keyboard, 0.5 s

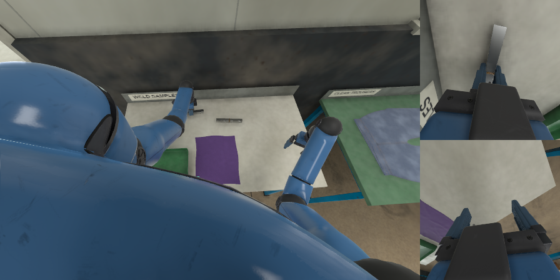R 429 697 278, 0 100 0, 90 0 -45, 94. L -128 843 611, 0 100 0, 14 0 -99, 20. Base. Camera 861, 0 90 43, 100 0 0

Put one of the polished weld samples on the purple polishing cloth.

L> r45 x20
